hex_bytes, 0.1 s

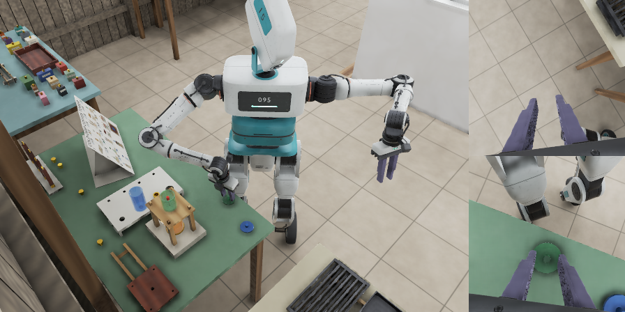R -66 1352 1068, 11 98 18, 83 1 -56, 38. L 548 1104 949, 6 98 -16, -93 0 -36, 32. Base. Camera 2112, -2 72 70, 100 3 0

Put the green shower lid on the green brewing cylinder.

7F97FF82F800800800FF0800800800800800800BFF800800800
